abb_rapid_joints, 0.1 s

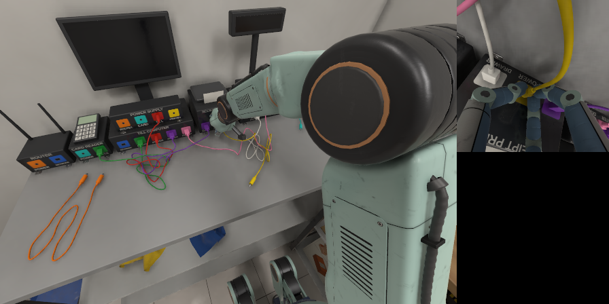R joints -3 12 102 -11 13 -78, 635 19 38, 65 0 -76, 0 100 0, 4, tips 0 -17 146, 6 4 145, -5 4 144. Torso joints 48. Base. Head -21 47. Camera 89 182 491, 64 -24 -73, -35 -94 0
MoveAbsJ [-2.6,11.8,101.8,-10.7,12.6,-77.9], vmax, fine, tool0;
g_MoveTo 3.9;
Set_thumb [0.0,-16.6,145.8];
Set_index [6.3,3.5,144.6];
Set_middle [-4.5,4.1,144.0];
Set_torso [48.4];
Set_base [0.0,0.0,0.0];
Set_head [-20.6,47.0];

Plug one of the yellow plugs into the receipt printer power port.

MoveAbsJ [-2.2,12.2,101.1,-8.8,12.4,-80.1], vmax, fine, tool0;
g_MoveTo 25.9;
Set_thumb [0.0,13.2,126.9];
Set_index [-21.5,-16.4,118.7];
Set_middle [17.3,-16.8,120.9];
Set_base [0.1,0.0,0.0];
